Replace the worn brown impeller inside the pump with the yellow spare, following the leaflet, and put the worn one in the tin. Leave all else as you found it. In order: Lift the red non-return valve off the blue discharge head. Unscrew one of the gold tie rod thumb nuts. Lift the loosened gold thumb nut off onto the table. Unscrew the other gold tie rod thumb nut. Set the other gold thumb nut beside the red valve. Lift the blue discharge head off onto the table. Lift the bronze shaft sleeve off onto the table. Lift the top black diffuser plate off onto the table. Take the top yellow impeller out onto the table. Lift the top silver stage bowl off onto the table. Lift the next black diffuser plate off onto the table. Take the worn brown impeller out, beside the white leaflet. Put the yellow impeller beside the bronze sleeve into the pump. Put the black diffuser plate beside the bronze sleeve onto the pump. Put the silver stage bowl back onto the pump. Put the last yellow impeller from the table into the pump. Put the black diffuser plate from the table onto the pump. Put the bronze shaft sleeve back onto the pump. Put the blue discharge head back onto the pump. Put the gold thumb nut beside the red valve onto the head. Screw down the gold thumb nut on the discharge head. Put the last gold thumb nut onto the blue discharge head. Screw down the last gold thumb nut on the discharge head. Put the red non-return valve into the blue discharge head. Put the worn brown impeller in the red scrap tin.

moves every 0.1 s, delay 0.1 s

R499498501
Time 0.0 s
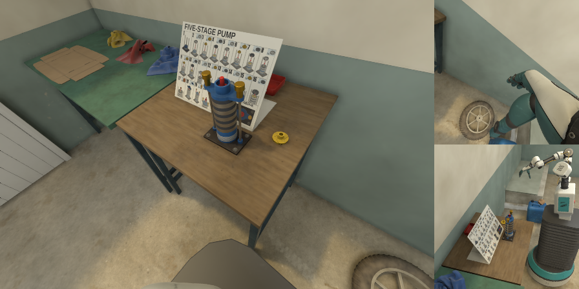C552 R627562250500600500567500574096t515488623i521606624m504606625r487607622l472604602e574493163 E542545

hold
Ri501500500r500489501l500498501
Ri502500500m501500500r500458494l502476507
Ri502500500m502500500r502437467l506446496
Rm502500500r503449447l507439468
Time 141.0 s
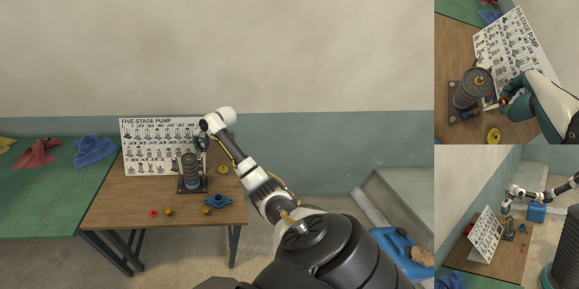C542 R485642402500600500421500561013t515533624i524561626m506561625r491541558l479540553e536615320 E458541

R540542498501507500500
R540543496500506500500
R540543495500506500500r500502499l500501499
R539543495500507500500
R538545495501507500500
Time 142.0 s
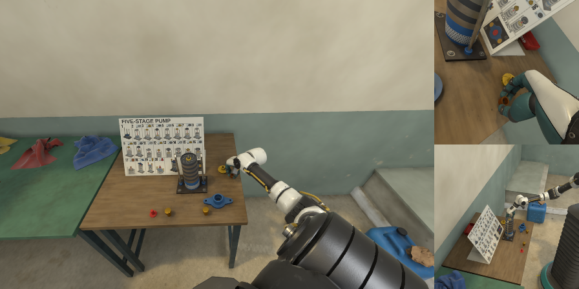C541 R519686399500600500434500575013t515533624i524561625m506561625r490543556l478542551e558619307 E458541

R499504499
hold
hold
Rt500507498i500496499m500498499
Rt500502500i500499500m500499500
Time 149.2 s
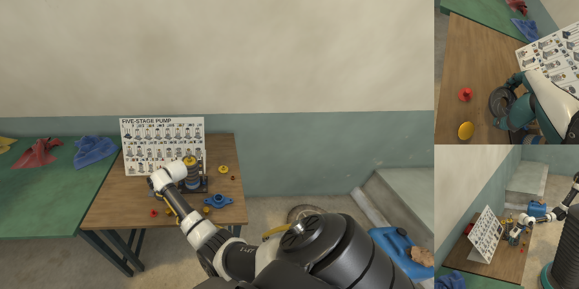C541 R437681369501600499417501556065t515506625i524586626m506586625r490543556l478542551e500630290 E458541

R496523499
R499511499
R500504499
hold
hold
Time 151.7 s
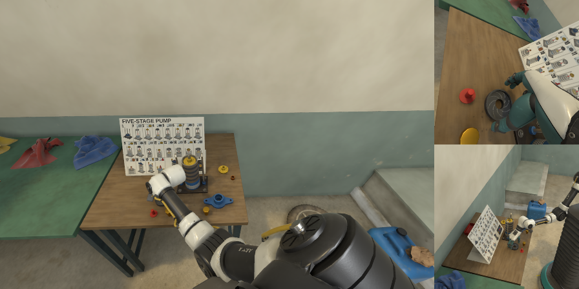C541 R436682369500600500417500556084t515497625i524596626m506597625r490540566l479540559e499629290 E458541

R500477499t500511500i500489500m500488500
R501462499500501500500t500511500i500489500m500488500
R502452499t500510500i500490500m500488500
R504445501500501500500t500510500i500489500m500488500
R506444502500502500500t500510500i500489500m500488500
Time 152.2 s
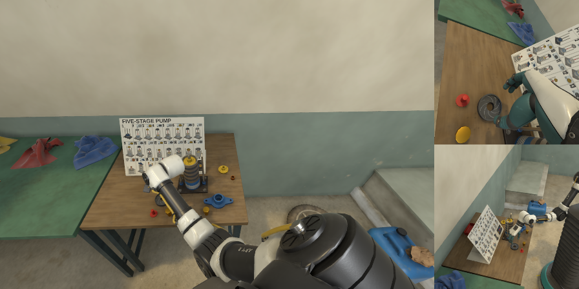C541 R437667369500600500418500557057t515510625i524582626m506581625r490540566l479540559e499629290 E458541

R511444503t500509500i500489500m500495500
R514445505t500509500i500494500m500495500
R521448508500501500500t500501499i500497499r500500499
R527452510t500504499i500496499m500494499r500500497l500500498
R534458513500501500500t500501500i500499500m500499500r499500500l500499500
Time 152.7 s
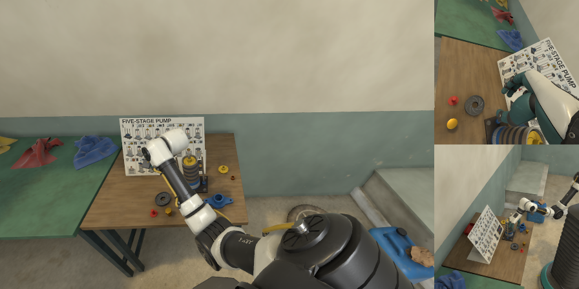C541 R444640372500600500419500559034t515521624i524570625m506571625r490540566l479540559e500627297 E458541

R538463517500501500500t500506500i500497500m500499500r500500499l500500499
R541470522t500501500i500502500m500501500r500500502l500500502
R540477527499501499500l500500501
R535496529499502499500i500502500m500501500
R527515528500502500500
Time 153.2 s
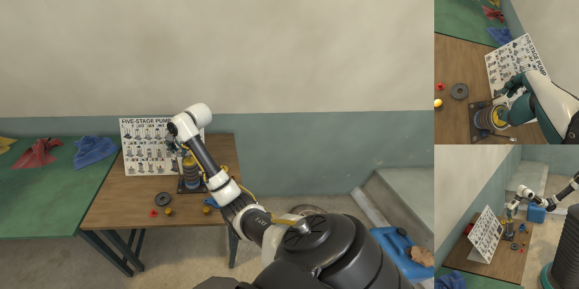C541 R464626385500600500420501560031t515524624i524570625m506570625r490540566l479539560e519620315 E458541

R516531518
R506536508
R500533500
R499525498
R500513498
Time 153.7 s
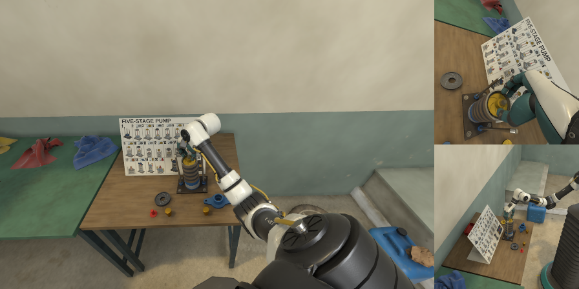C541 R469641390500600500421500561031t515524624i524570625m506570625r490540566l479539560e525622313 E458541

hold
hold
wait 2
Rt500511500i500489500m500489500
hold
Rt500511500i500490500m500489500
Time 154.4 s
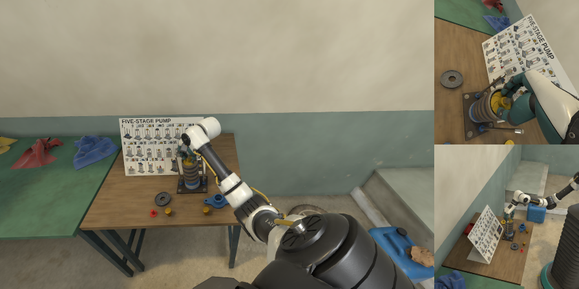C541 R469643390500600500421500561021t515528624i524565625m506565625r490540566l479539560e526623312 E458541

Rt500505498i499499499m500500499r500500499
Rt501514495i499496498m499496497r500500497l500500498
Rt503524490i498492496m499491494l501500497
Ri498490496r500500497
Rt503524491i498489496m500489495r500500497l501501497
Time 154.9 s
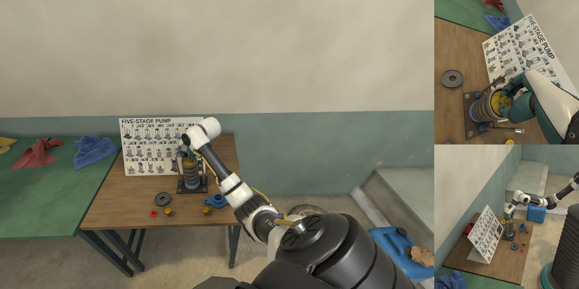C541 R469644390500600500421500561013t515533624i524560625m506561624r490540564l479539557e525623312 E458541

Rr500500497
Rr500500497l500500498
R499497499500497500500r500500497l500500498
R499497499500492500500l500500498
R499497499500486500500
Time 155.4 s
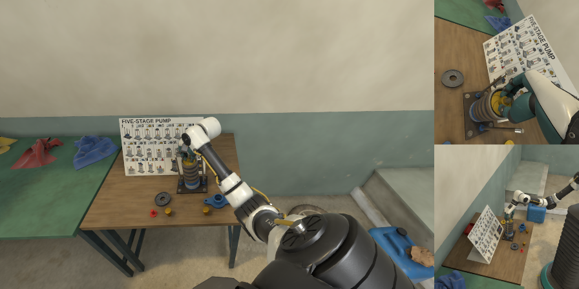C541 R469644390500600500419500559013t515532624i524560624m506560624r490540559l479540554e526623312 E458541

R499497499500482500500t502524490r500501498l500501498
R499497499500482500500t500521492i498490497m499491497
R499497499500485501500t499517495i499493498m500494498
R499496499t499519493i499491497m500493497r500501499l500501499
R499495499500502500500t499522492i498490496m500492496
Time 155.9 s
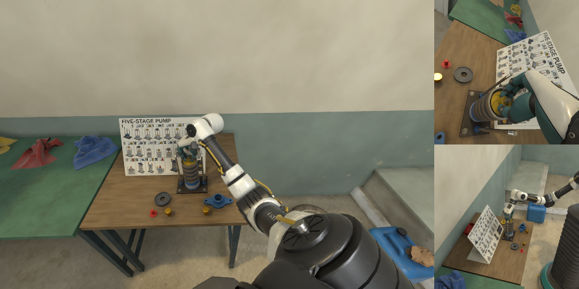C541 R469643390500600500407500536013t517532624i524560625m506560625r490541557l478541552e527619317 E458541

R499489499500506500500t500525490i498489496m500490495r499501499
R499479498501505500500r499502499
R497470495
R493464490500500500500
R484470478
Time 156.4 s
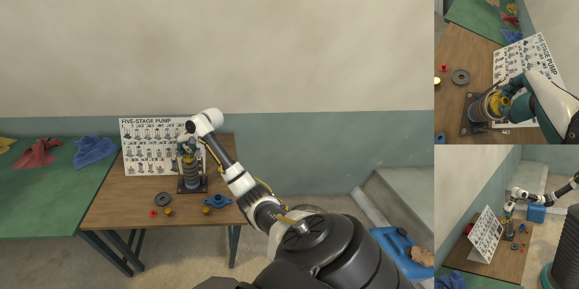C542 R469636389501600500409500541013t515533624i524560625m507561625r490543556l478542551e527619317 E458541

R474486462500499500500
R467509457500498500500
R462523462
R461532473500498500500
R459537479t500516495i498493498m499492497
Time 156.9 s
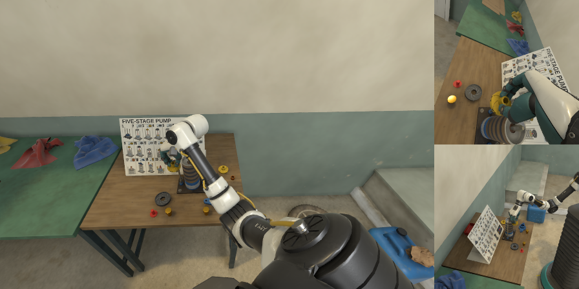C541 R452638373500600500407500538012t515533624i524560625m507561625r490543556l478542551e512626306 E458541

R459539483500498500500
R459540486500498500500t501517494i498492497m499491496
R459540488t501520493i498490497m499490496
R460541489501498500500t502522492i498489496m500489495
R461541489501498500500t502523491m500488495
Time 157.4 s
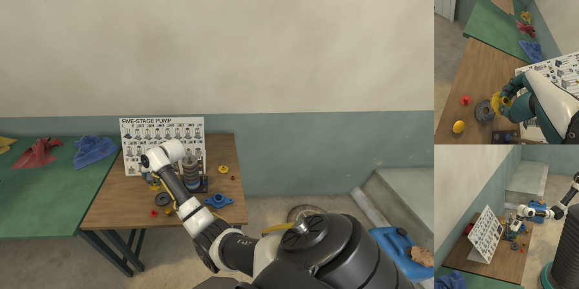C541 R433658367500600499406500535013t514533624i523560625m505561625r490543556l478542551e499627296 E458541

R462543490501498500500
R466543491
R473543493501499501500
R483537496
R493526498
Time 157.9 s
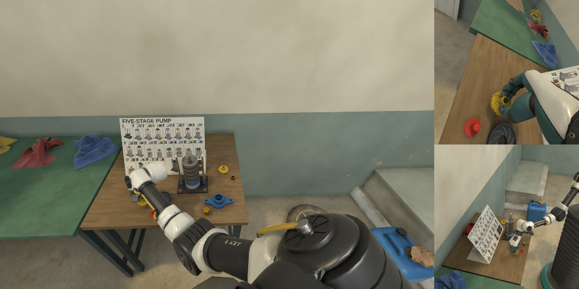C541 R417680363500600500405501532012t515533624i523560625m506561625r490543556l478542551e488622294 E458541

R499514499
R501504500500500500500t502520493i499490496m499489495
R500499499t501515495i499493497m500492496
R500499499
hold
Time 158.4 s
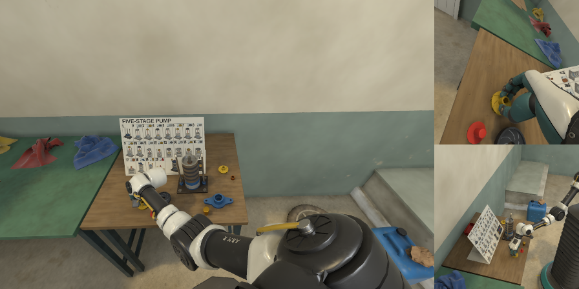C541 R416686363500600500405500532013t515533624i524560625m506561625r490543556l478542551e486619295 E458541

Rt501512496i499495498m500494497
Rt500504499i500498500m500498500
Rt500499500i500501500m500501500
Rt500497500i500503500m500503500
Rt500495500i500505500m500505500
Rt500483500i501518500m500517500r500498504l500498504
Rt500473500i500528500m500527500r500499504l500499503
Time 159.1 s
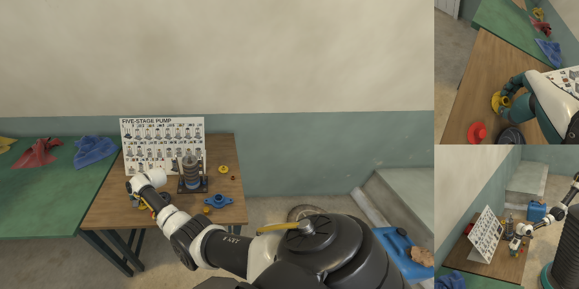C541 R416686363500600500405500532022t515528624i524565625m506566625r490543556l478542551e486619295 E458541

Rt500472500i499528500m500528500r500498507l501498506
Ri499518500l501500503
Rr500500504l500500503
Rm500502500r500500502l500500502
Rr500500502
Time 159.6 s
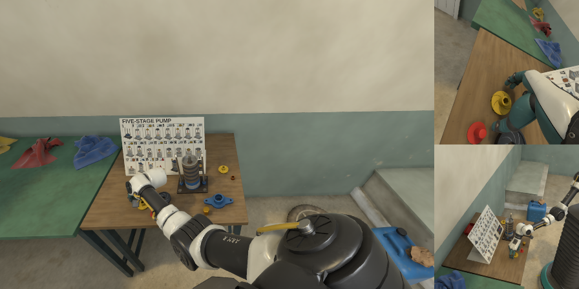C541 R416686363500600500405500532084t515497624i524596625m507597625r490541564l478540558e486619295 E458541

R500497499
R500489499r500500501l501500501
R501479499r500500501
R507466502500501500500
R516458506500502500500
R524454511500503500500
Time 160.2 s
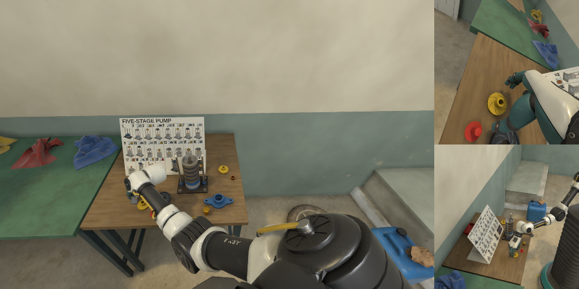C541 R417679363500600500405500532084t515497624i524596625m507597625r490540566l479540559e487621294 E458541

R528453513500505500500
R531454514500505500500
R531455514500505500500
R532455514500505499500
R532456514500505499500
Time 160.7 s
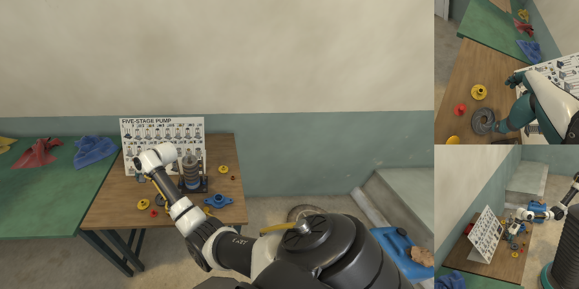C541 R430656370499600500408499539084t515497624i524596625m507597625r490540566l479540559e495624297 E458541

R533457515500504500500
R534458516500504500500
R536459517499505500500
R537463518499505500500
R540471521500505500500
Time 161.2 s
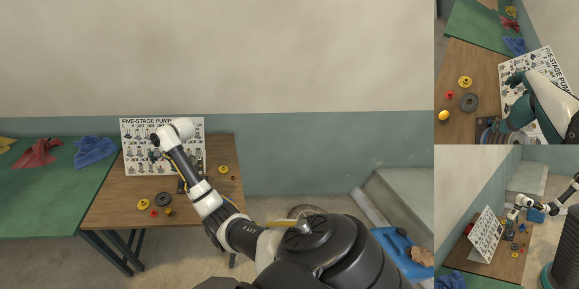C541 R448636378500600500412500547084t515497624i524596625m507597625r490540566l479540559e505623307 E458541

R542483523500504499500
R540502522500504499500
R534520519500504500500
R520532511
R508535504
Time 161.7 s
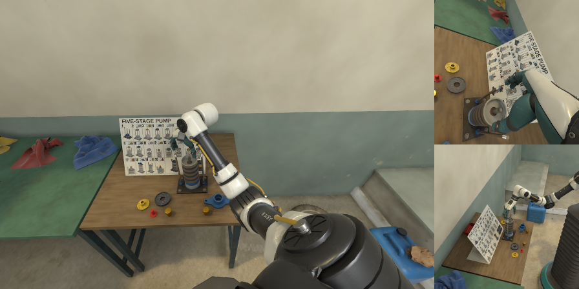C541 R467632389500600500416500554084t515497624i524596625m507597625r490540566l479540559e524619316 E458541

R500531499
R499524498
R499513498
hold
hold
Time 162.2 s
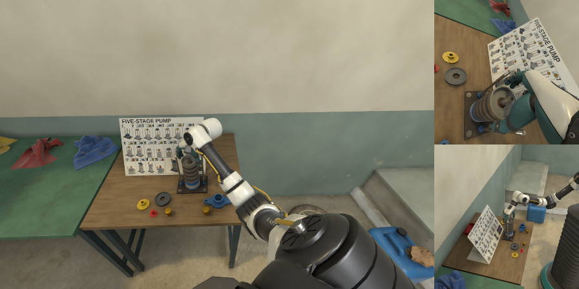C541 R469646390500600500416500554084t515497624i524596625m507597625r490540566l479540559e527623313 E458541

hold
Rt500513500i500487500m500488500
hold
Rt500508500i500495500m500493500
Rt501504500i499500500m499500500r500500499
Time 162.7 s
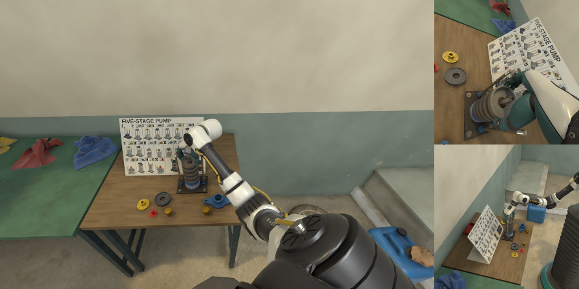C541 R469646390500600500416500554067t515505624i524587625m507588625r490540566l479540559e527623313 E458541

Rt501510501i499497501m500498500r500500497l500500498
Rt501515500i499493500m500495499
R500493499t500513500r500500497l501500497
R500484499t500514499i500491500m500493499r500500497
R500473499l501501498
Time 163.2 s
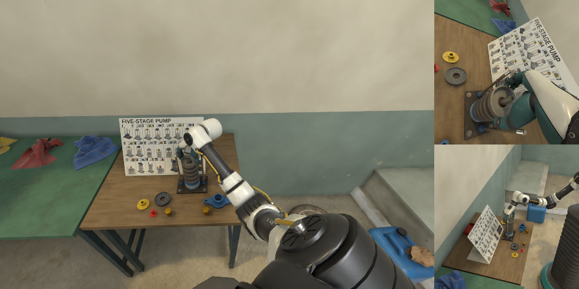C541 R469645390500600500416500554066t515507625i524588625m506588625r490540563l479540556e527623313 E458541

R500464498r500500497l500500498
R499462491l500500498
R498468479
R496485466500501500500r500501497l500501498
R495506457
